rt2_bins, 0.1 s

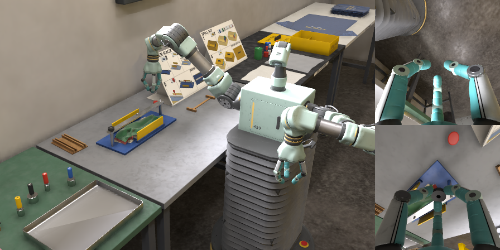R 63 -668 972, 10 -1 -99, -30 95 -4, 25, tips 0 -19 146, 19 11 146, -18 11 146. L 405 220 971, 0 0 -100, 0 100 0, 31, tips 0 23 147, 20 -12 147, -21 -12 146. Base. Camera 1580 599 1822, -73 -50 -48, -57 82 0

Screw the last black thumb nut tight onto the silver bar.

0 128 134 128 128 128 165 237 128 128 128 128 128 128 128 128 128 128 128 128 128 128 128 198 128 128 128 128 128 128 128 128 128 128 128 128
